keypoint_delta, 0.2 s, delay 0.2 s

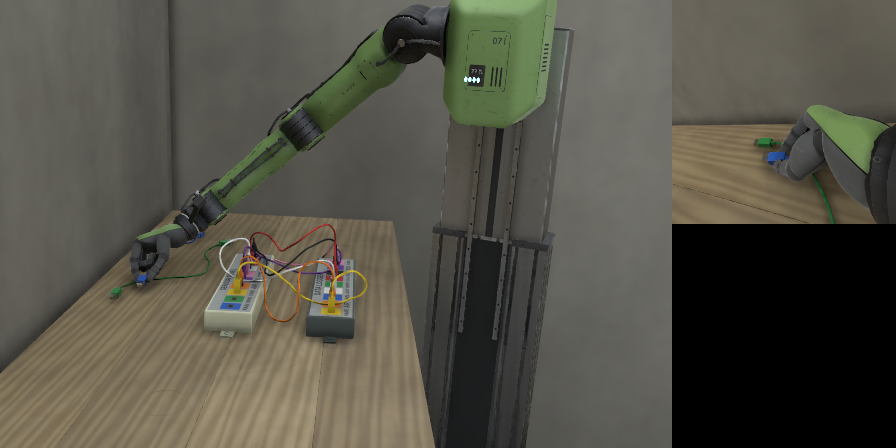R -391 518 1368, -6 69 -73, -100 -2 5, 2, tips 15 34 124, 17 59 125, 7 44 64, -10 42 57. Base. Camera 543, 1 27 96, 100 -4 0

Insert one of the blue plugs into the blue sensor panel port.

R490447476512515518522511510t502513496i502485495m500501499r500500500 B500500500
